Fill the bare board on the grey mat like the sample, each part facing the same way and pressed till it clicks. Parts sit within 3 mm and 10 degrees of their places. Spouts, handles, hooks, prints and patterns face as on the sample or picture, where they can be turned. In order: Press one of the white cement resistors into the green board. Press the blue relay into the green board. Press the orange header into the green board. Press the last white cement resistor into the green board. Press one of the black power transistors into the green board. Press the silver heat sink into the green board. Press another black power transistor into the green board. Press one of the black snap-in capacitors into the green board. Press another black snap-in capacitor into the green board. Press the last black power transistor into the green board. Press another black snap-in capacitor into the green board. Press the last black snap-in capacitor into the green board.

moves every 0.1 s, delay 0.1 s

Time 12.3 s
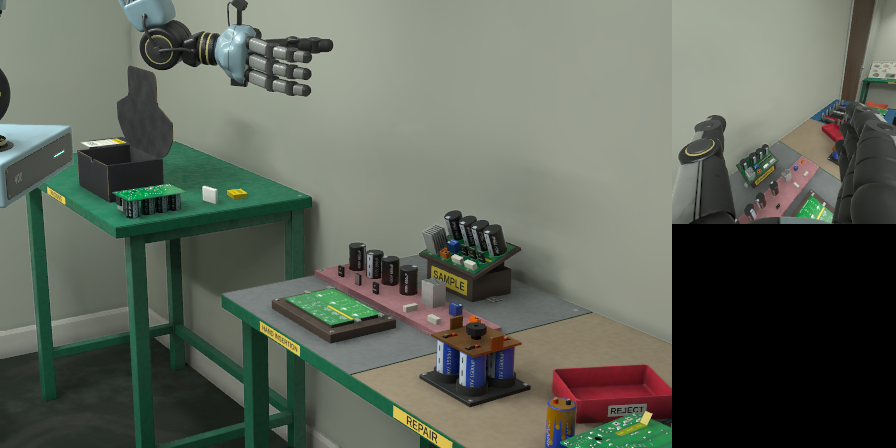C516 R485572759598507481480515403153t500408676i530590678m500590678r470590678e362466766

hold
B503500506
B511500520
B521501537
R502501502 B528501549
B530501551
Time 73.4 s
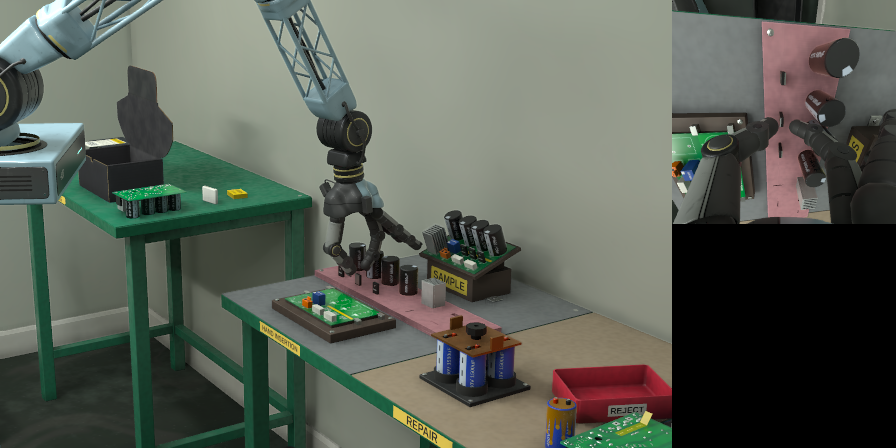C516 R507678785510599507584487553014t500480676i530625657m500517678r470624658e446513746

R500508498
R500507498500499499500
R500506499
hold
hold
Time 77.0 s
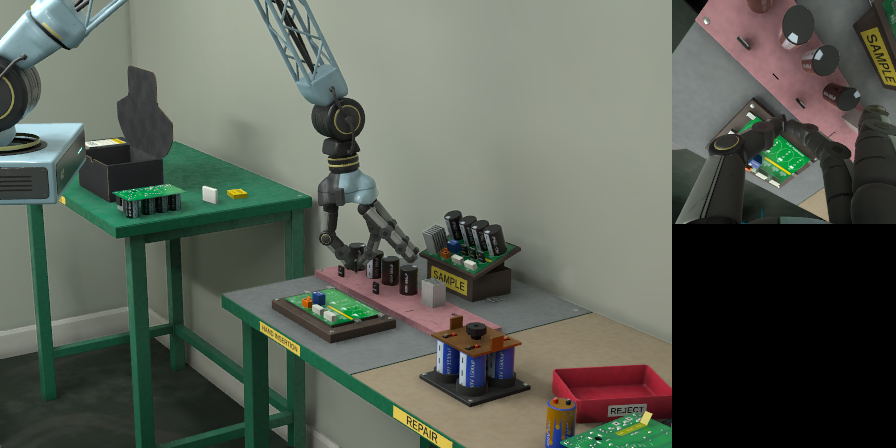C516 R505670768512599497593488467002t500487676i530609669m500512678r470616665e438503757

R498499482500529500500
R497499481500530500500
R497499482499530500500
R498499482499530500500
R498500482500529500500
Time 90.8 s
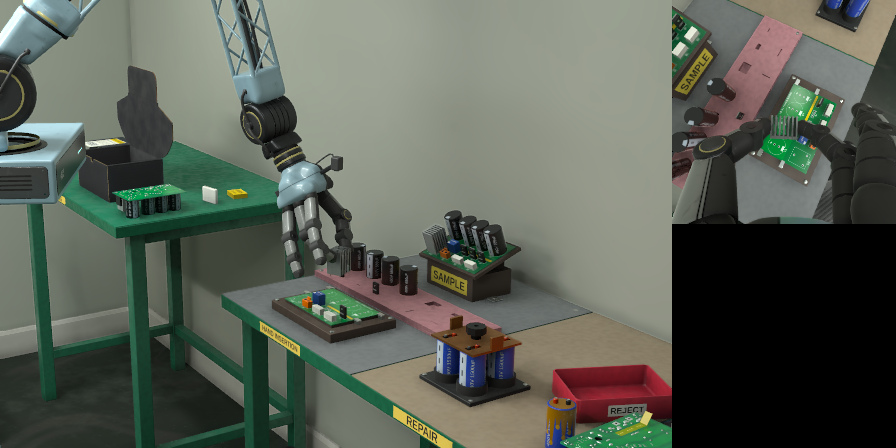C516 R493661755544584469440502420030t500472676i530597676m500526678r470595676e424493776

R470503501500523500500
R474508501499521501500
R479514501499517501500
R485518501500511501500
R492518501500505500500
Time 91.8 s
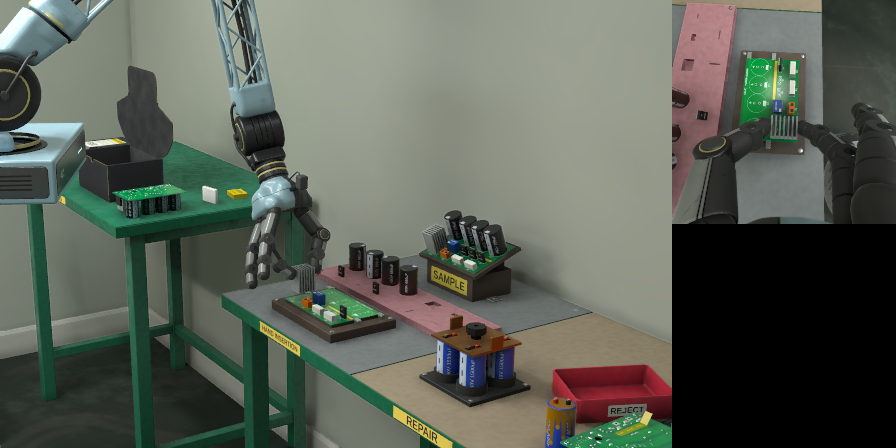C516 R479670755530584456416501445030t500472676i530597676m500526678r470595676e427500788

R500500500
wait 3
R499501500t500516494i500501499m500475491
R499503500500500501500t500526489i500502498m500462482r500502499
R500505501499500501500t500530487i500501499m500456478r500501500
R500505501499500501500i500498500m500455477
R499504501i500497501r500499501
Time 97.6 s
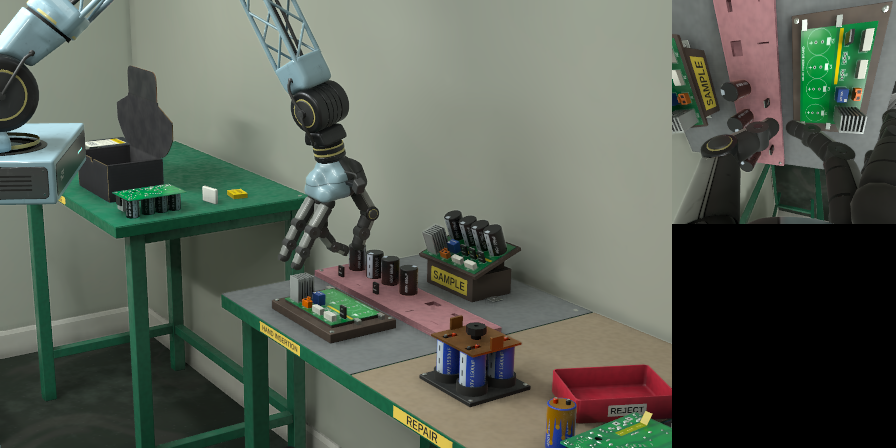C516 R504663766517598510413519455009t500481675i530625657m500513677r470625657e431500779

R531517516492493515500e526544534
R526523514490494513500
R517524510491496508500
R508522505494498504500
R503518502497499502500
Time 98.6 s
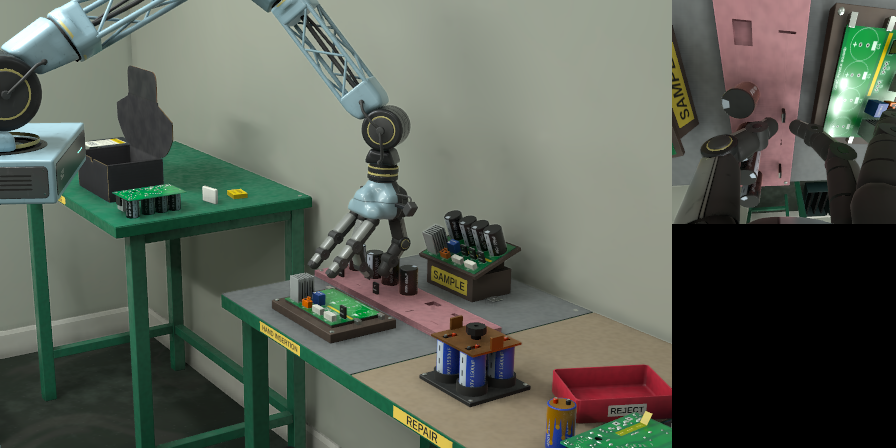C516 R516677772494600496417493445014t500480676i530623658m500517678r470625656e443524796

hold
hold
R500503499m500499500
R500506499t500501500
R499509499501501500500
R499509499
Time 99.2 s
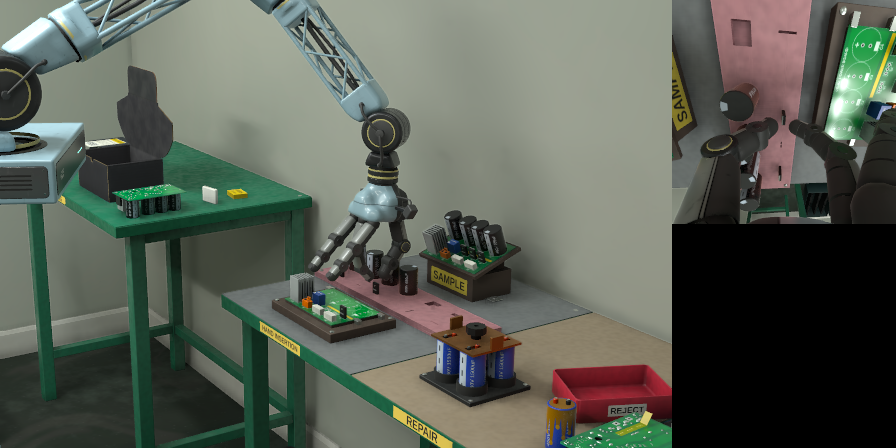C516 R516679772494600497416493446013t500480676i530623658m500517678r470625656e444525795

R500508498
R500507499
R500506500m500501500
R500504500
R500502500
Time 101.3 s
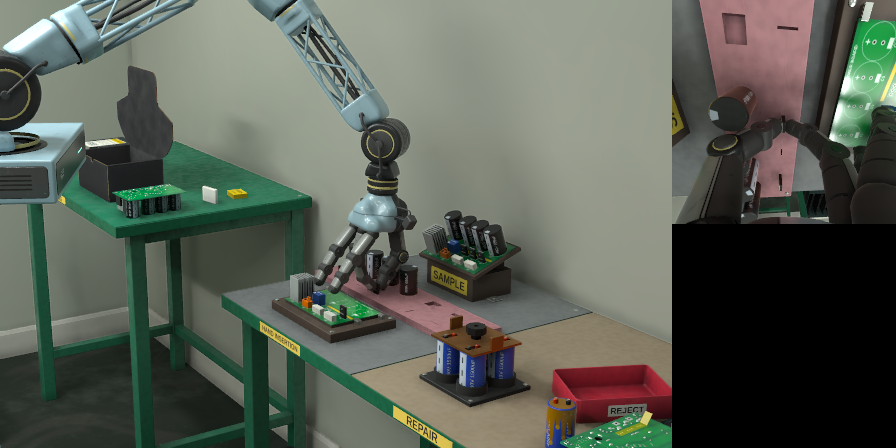C516 R516683772494600497416493446002t500486676i530615665m500510678r470611668e445528795

R500493500
R500491500i500497502
R499489499
R499486499i500497502
R498481497
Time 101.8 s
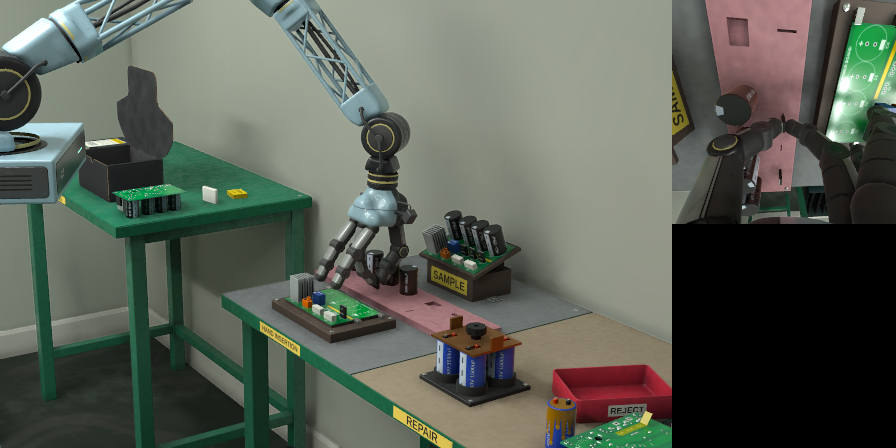C516 R516679771494600497416493446001t500486676i530611668m500510678r470609669e443524794

R496477492
R490477481
R483482467
R478490457
R475498452
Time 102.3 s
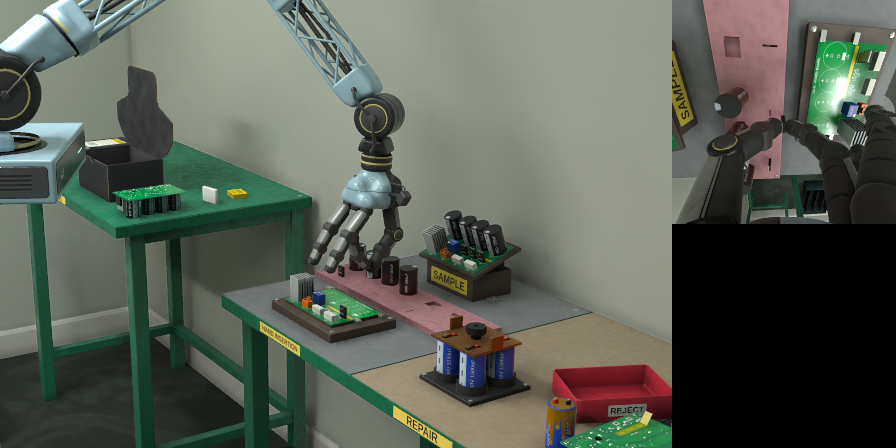C516 R510669762494600497416494446001t500486676i530610669m500510678r470609669e439514788

R475504454
R477508457
R481509463
R483511470
R487512478500499500500
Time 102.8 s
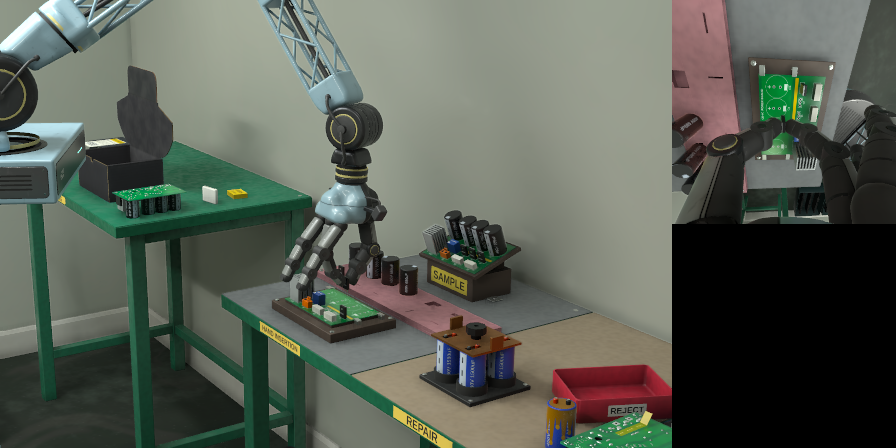C516 R500671741494600497416494446001t500486676i530610669m500510678r470609669e441511777

R492513486
R496510492
R499506498
R500502500
R500501500
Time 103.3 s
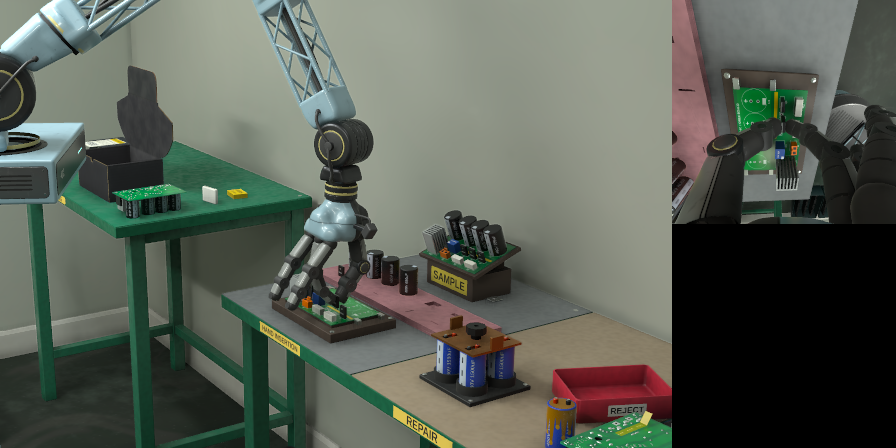C516 R496676735494600497417494445001t500486676i530610669m500510678r470609669e443513772

hold
hold
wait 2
R500500501500501500500
R500501502
R500502502499501500500
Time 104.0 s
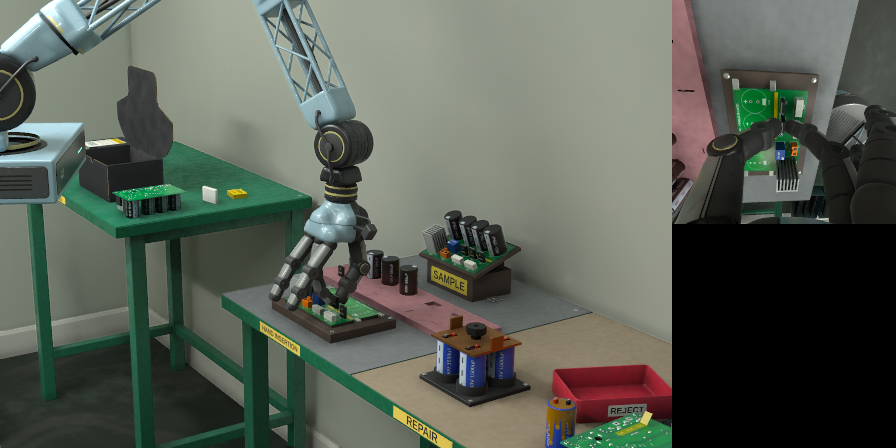C516 R496677735494600497416494446001t500486676i530610669m500510678r470609669e443513772

R500502501
R500502500
R500502500
R500503500
R500503500
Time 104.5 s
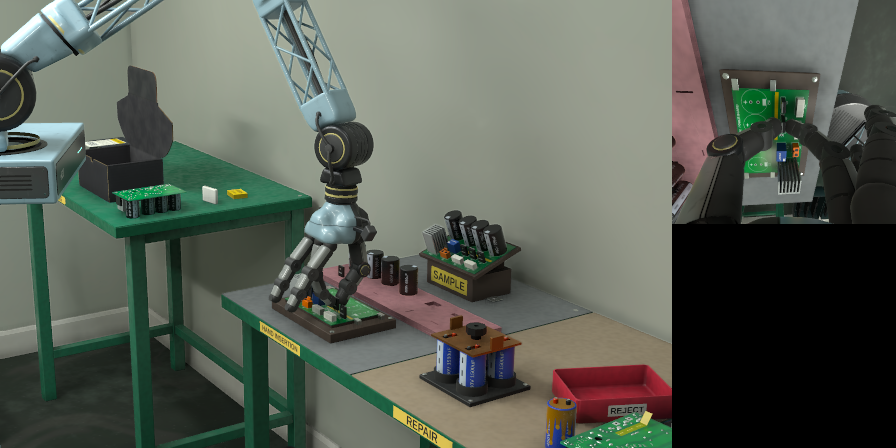C516 R496678735494600497416493446001t500486676i530610669m500510678r470609669e444514773

hold
hold
hold
Rt500508497i500499500m500488495
Rt500513495i500498501m500481491r500497501
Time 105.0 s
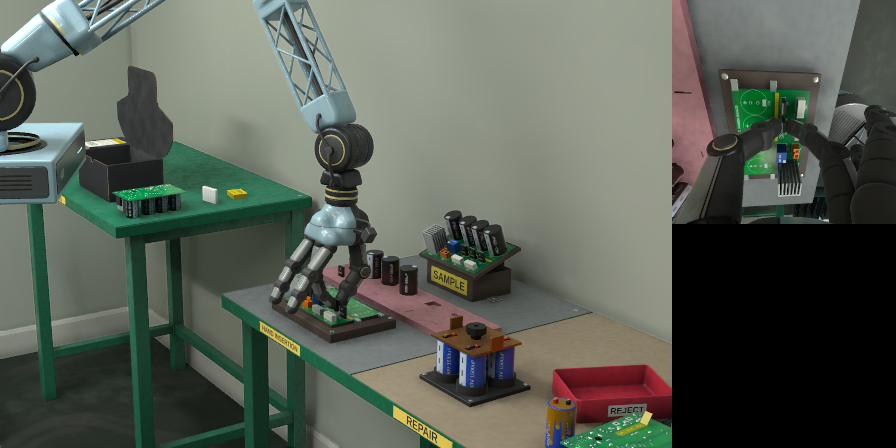C516 R496678735494600497416493446001t500486676i530609669m500510678r470609669e444514773

R500502500t500516493i500495503m500476488r500494503
R500503500i500492505r500492504
R500504500i500492504r500493504
R500504500i500494503r500493504
R499505500i500495502r500494503
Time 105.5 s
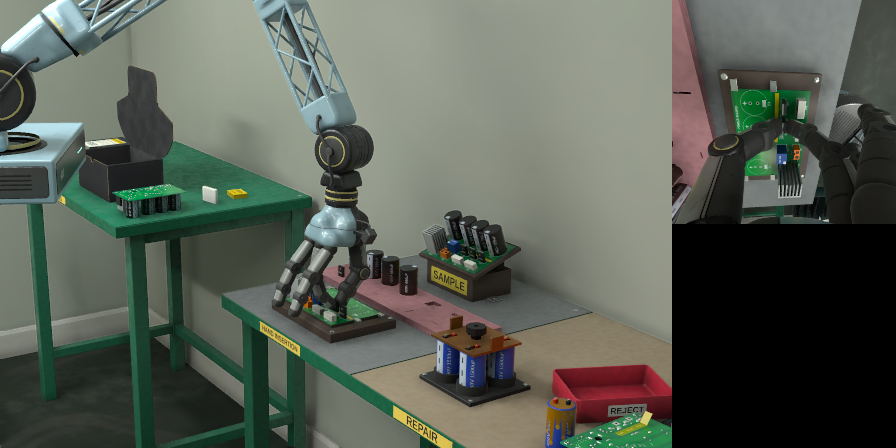C516 R496679735494600497416493446000t500488675i530602673m500510678r470601673e445515773

R500506500t500514494i500495502
hold
hold
hold
hold
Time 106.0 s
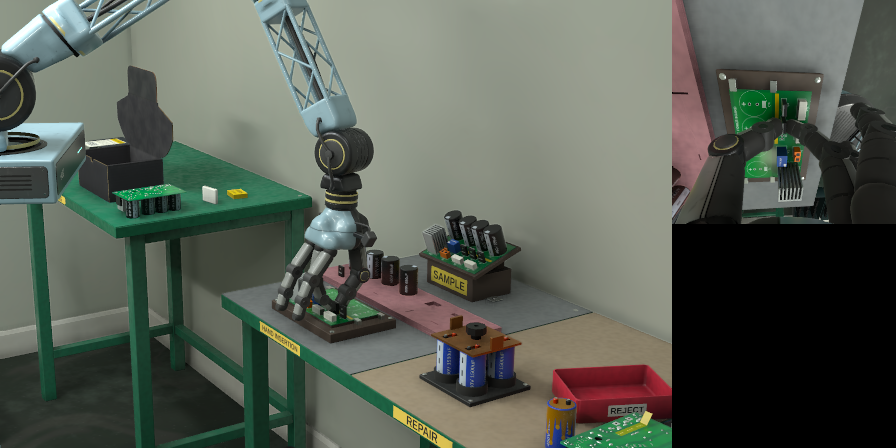C516 R496680735494600497416493446000t500488675i530595676m500510678r470596676e445515773

R500501499t500521490i500502500m500465480r500501500
R500499499t500520490i500501500m500468482
R500498499t500507497m500488495
R500498500t500499500i500498500m500501500r500499500
R500497500i500499500
R500495500t500499500m500501500
R500491500
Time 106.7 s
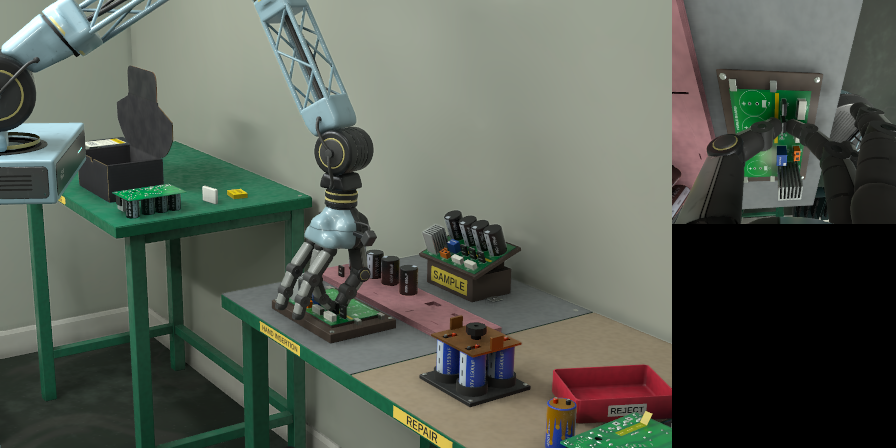C516 R496679735494600497416493446003t500486676i530595676m500512679r470595676e444515773

R502487502500499500500t500497499m500502499
R507483508501496500500t500495499i500510495m500505499r500510495
R514482515501493500500t500498500i500519489m500502500r500516491
R522484523501489499500t500496501i500520488m500504500r500517490
R527488530501486499500t500494501i500518488m500506500r500515490
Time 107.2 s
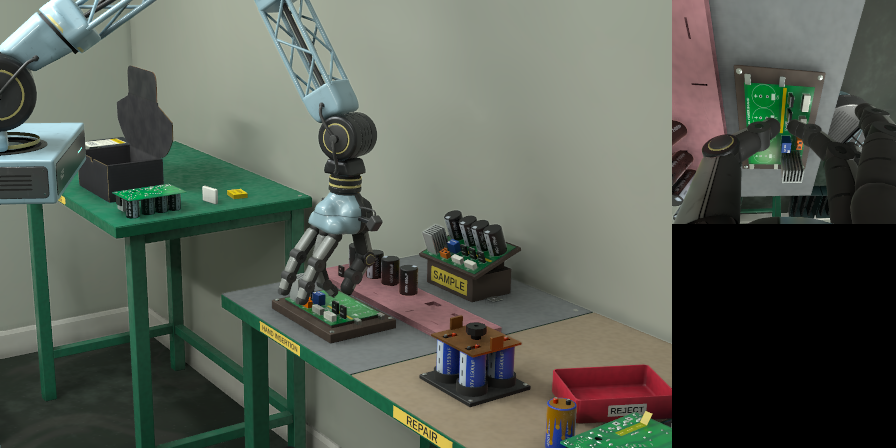C516 R500672739495600497420494440010t500482675i530608669m500515678r470607670e441511776

R532490535501484499500t500491501i500512491m500509500r500512492
R534492537501483499500t500489500i500508494m500511500r500509493
R535495538502482498500t500488500m500511500r500507495
R535497537502482498500t500489500i500502498m500510500
R532499534502484498500t500493500
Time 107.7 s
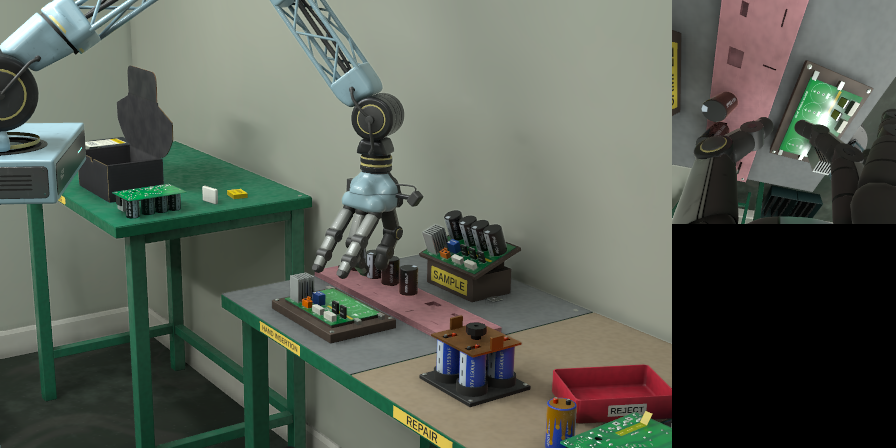C516 R517667758498600498441497419036t500470676i530624657m500528678r470623658e442515781

R528501531502486499500r500501499
R524502526502488499500
R520504520501490499500
R514506514501493499500
R508508510501496499500
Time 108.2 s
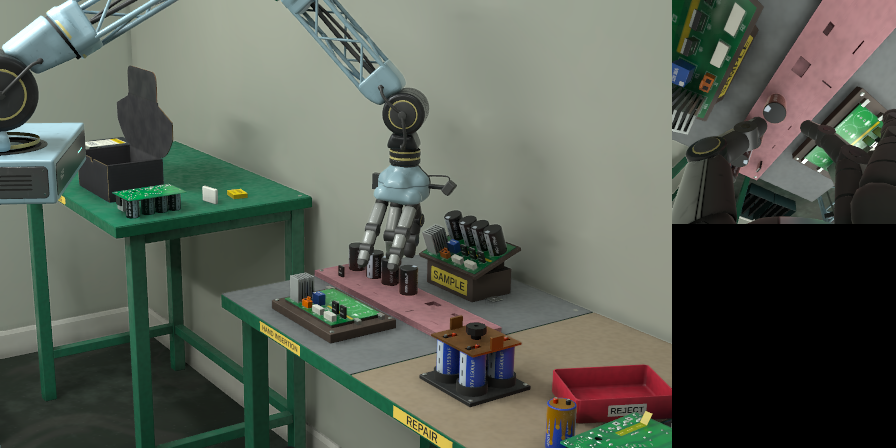C516 R530668772499600500461500408045t500465676i530624657m500533678r470624657e446522783

R503507504501498499500
R501504501
hold
hold
R500500500
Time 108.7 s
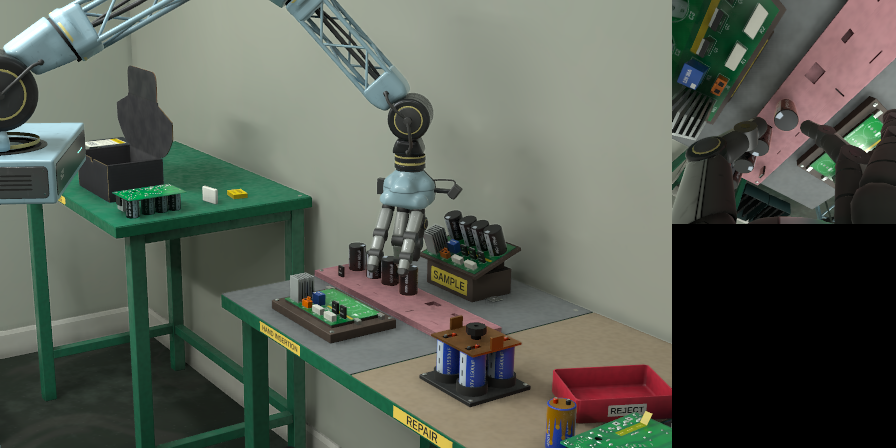C516 R532671773500600501464501407045t500465676i530624657m500533678r470625657e447523783

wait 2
R500503499500499500500t500502500m500498500
R500506498500497500500t500505499i500497503m500492498r500497503
R500509498500497500500t500502500i500501500m500498500r500500501
R500509498501497500500t500500501m500501500
R500508499t500499500i500501499r500501499
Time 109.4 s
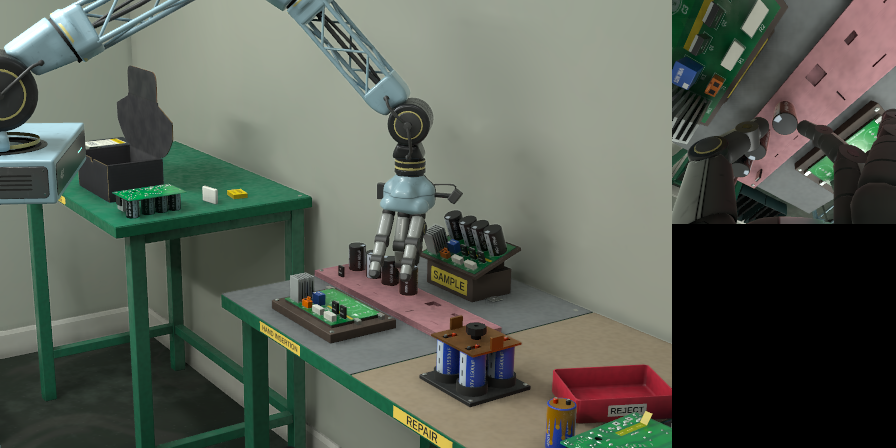C516 R532674773500600501467501405040t500467676i530625657m500530677r470624658e449525782

R500506499t500499500
hold
Ri500503498r500502498
R500500500t500502500i500502498m500499501
Rt500505500m500496501
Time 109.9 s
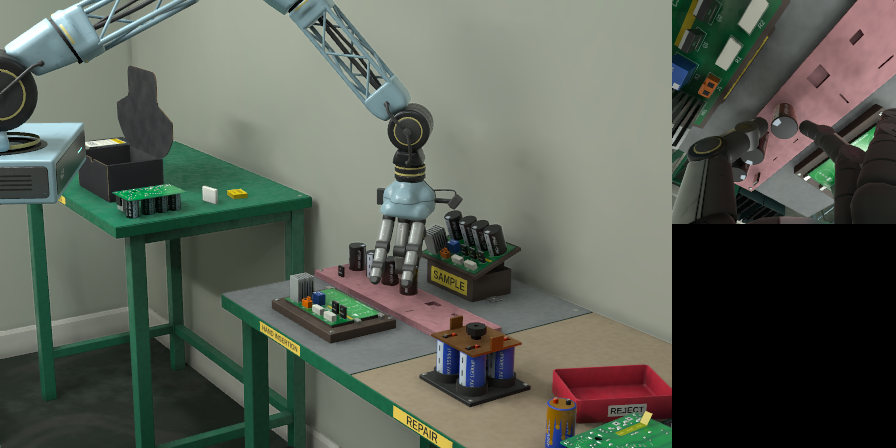C516 R532676773500600502468502405042t500466676i530624658m500532678r470623659e449526781

Rm500496500r500502498
Rt500505500m500494500
Rt500505500m500494500
Rt500501500m500498500
Rt500504498i500498502m500492497r500501499
Rt500509497i500493506m500486495r500497502
Rt500512496m500482493r500493505
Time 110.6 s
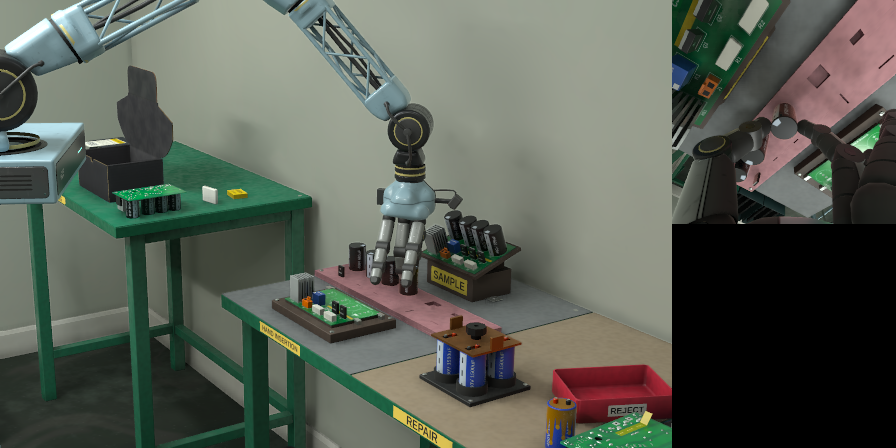C516 R532676773500600502468502405033t500471676i530624658m500527678r470621660e449526781

Ri500492506m500483494r500492506
Rt500512496i500492506m500483494r500495504
Ri500492506r500498501
Ri500492505
Ri500492505r500500499
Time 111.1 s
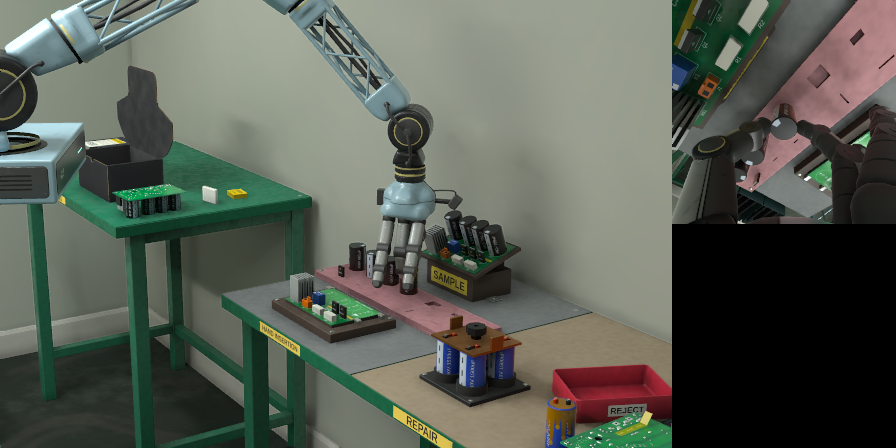C516 R532676773500600502468502405031t500472675i530611668m500526678r470607671e449526781

Ri500492505r500502498
R500499500i500492505
R500498500
R500497500
R500497500
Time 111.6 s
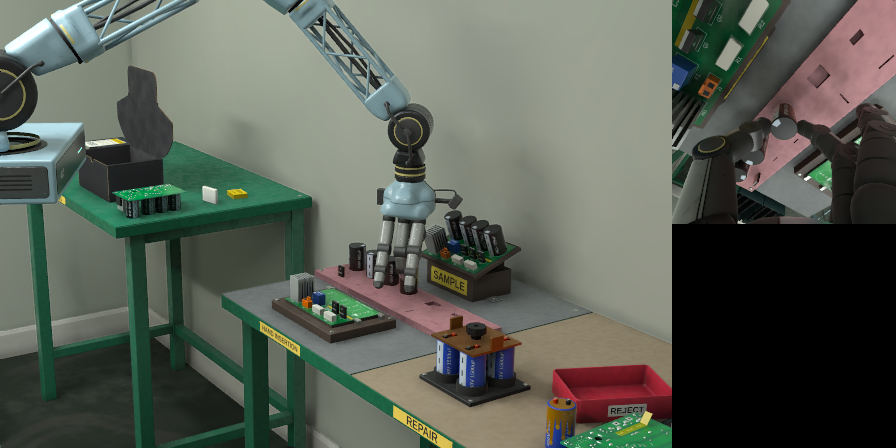C516 R532676773500600502468502405031t500472675i530600674m500526678r470602674e449526781

hold
hold
hold
R499498499
R499495499
R500491500
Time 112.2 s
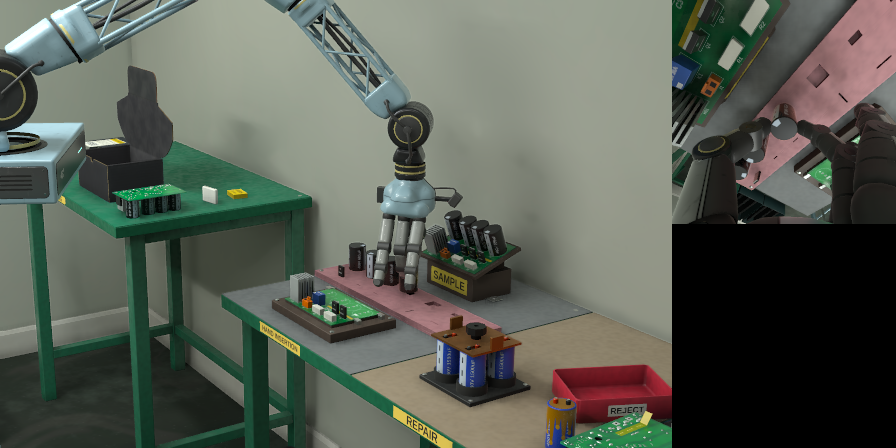C516 R532674773500600502468502405031t500472675i530600675m500526678r470602674e449525781

R500490500500499500500
R499491500500497500500
R497494499500493500500
R495495498500488500500
R492496497500484500500
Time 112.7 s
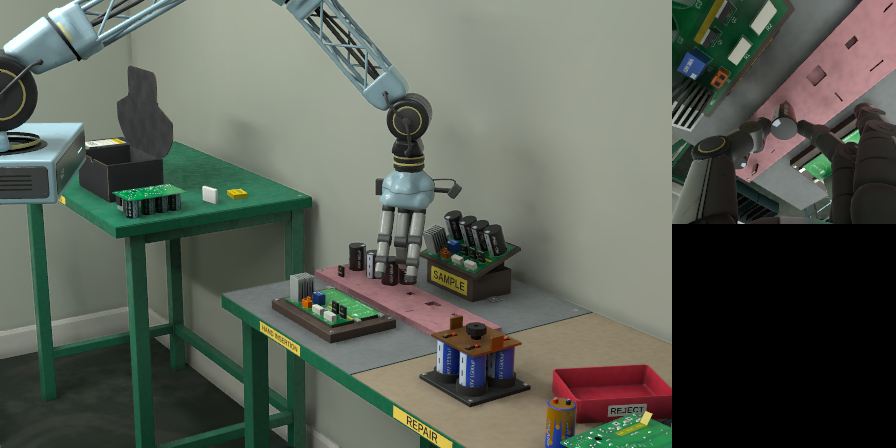C516 R531670772500600502478502403031t500472675i530600675m500526678r470602674e447521780

R490497497500479500500
R488497497500475501500
R488497496500472501500
R487497496500470500500
R486497496500470500500e496488480
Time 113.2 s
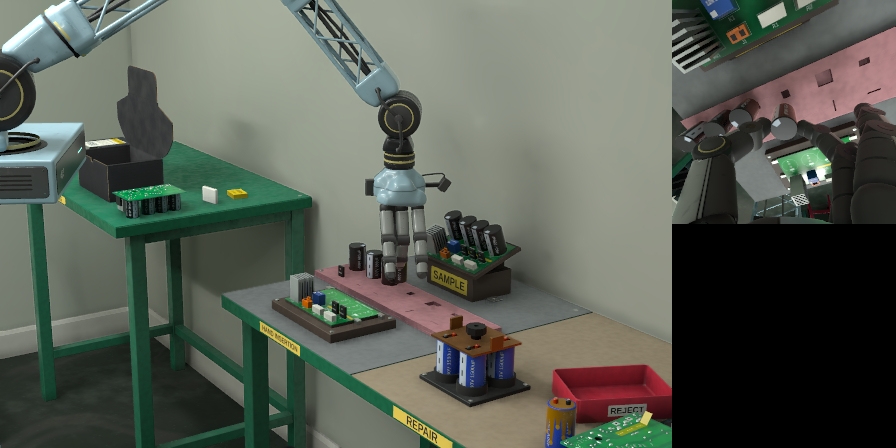C516 R525669771500600502523502403031t500472675i530600675m500526678r470602674e445516773

R486496496500471500500
R486497495500471501500
R487497496500470501500
R487498496500470500500
R487498496500471500500
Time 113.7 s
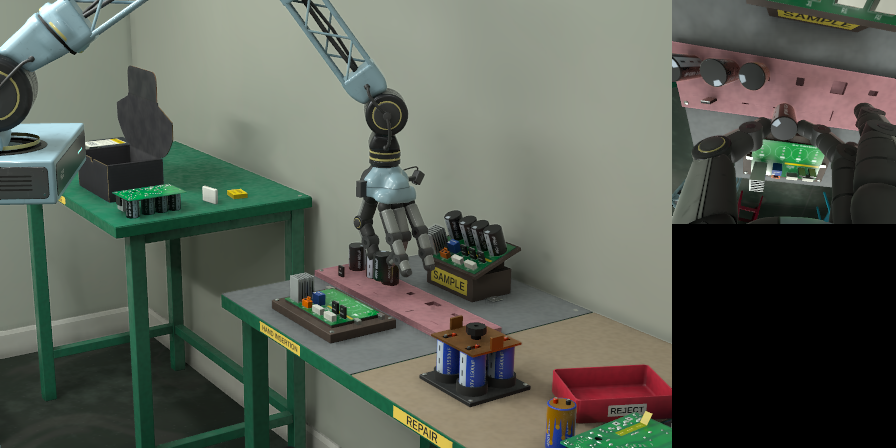C516 R518667769499600501567501425031t500472675i530600675m500526678r470602674e443511765

R486498496501471501500
R486498496501470501500
R486499496500470500500
R486498497500470500500
R487498496500471500500
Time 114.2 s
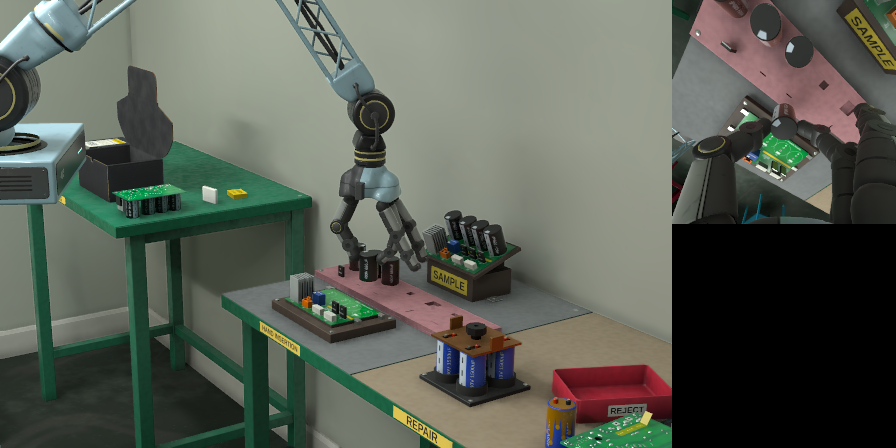C516 R511666767500600501597501477031t500472675i530600675m500526678r470602674e441506755

R487498495500471500500
R486499496500470500500
R486498497500470501500
R487498496501471501500
R487499495501471501500
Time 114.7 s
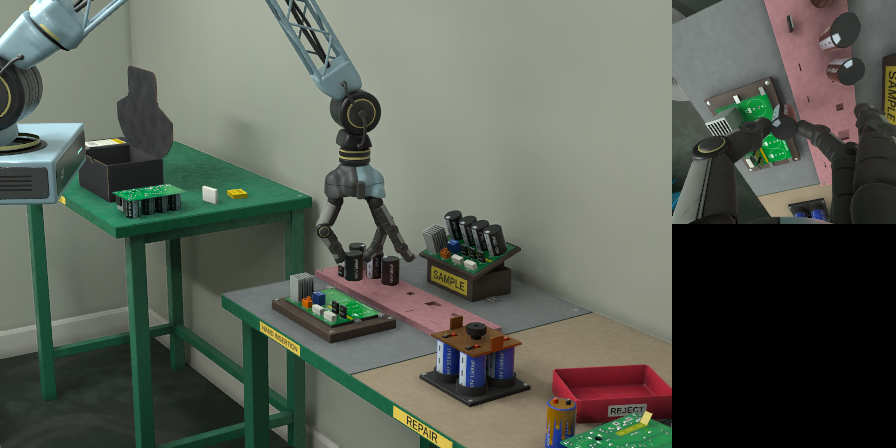C516 R504666765500600500597500525031t500472675i530600675m500526678r470602674e439504748

R486500496500470500500
R485500497500470500500
R486500497501471500500
R486500495501471500500e496498479
R487500496500472500500e497499481
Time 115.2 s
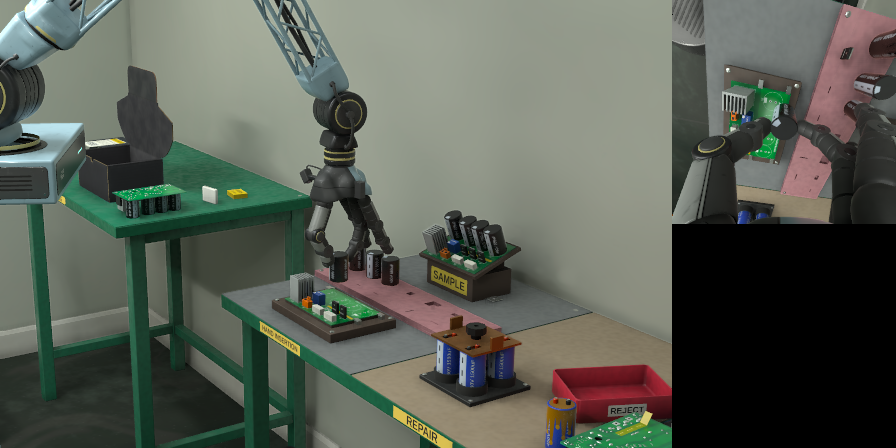C516 R496666763500600501566499575031t500472675i530600675m500526678r470602674e436501737

R489501497500475500500
R490502498500479501500
R492503498500482501500
R494504499500487500500
R495506499500491500500
